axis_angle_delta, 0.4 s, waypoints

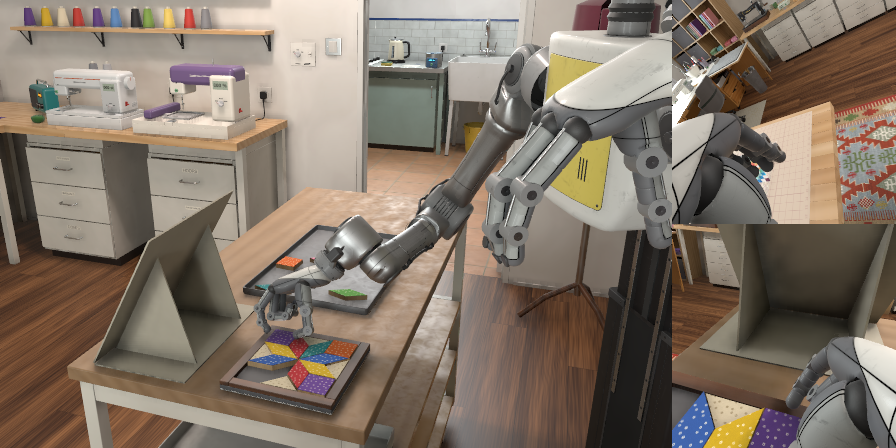R 597 -129 31, 25 43 -87, 87 -50 1, 29, tips 14 19 123, 16 82 124, 7 47 74, -11 44 66. L 404 541 481, 0 0 -100, -100 0 0, 104, tips 9 10 133, 25 -112 135, 7 -113 135, -11 -113 131. Base. Camera 645 952 651, -13 -93 -35, -99 14 0

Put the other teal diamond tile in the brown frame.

right position: -0.4 -0.4 1.2; rotation: -0.04 0.05 -1.00 1.5; gripper: 3.0; thumb: 0.0 0.0 0.0; index: 0.0 0.1 0.0; middle: 0.0 0.0 0.4; ring: 0.0 0.0 0.3
left position: 0.0 0.0 0.0; rotation: 0.87 0.50 0.03 0.1
base: 0.0 0.0 0.0
